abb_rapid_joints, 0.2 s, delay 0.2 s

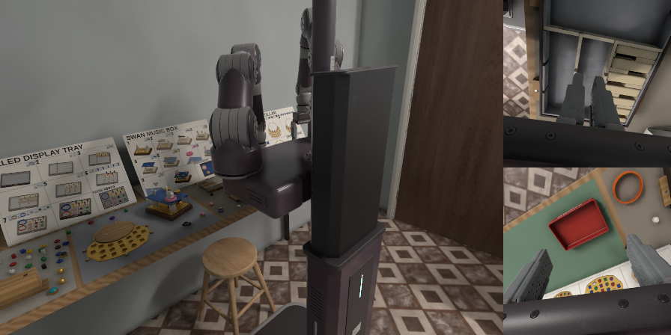R joints 35 12 21 121 0 25 -18, 305 -363 176, 1 0 -100, 30 95 0, 94. L joints -47 36 28 94 0 21 -42, 322 -97 62, 0 -1 -100, 100 1 0, 13. Torso joints 788. Base. Camera -462 536 497, 74 -56 -36, -62 -78 -7
T_ROB_R: MoveAbsJ [35.1,12.2,21.0,121.3,-0.1,24.9,-17.6], vmax, fine, tool0;
T_ROB_R: g_MoveTo 93.8;
T_ROB_L: MoveAbsJ [-47.4,36.5,28.3,93.8,0.1,21.0,-42.4], vmax, fine, tool0;
T_ROB_L: g_MoveTo 12.9;
Set_torso [787.6];
Set_base [0.0,0.0,0.0];

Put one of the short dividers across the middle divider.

T_ROB_R: MoveAbsJ [35.2,12.1,21.0,121.3,-0.1,24.9,-17.7], vmax, fine, tool0;
T_ROB_R: g_MoveTo 94.0;
T_ROB_L: MoveAbsJ [-34.0,37.4,26.5,91.2,0.1,24.5,-55.8], vmax, fine, tool0;
T_ROB_L: g_MoveTo 15.9;
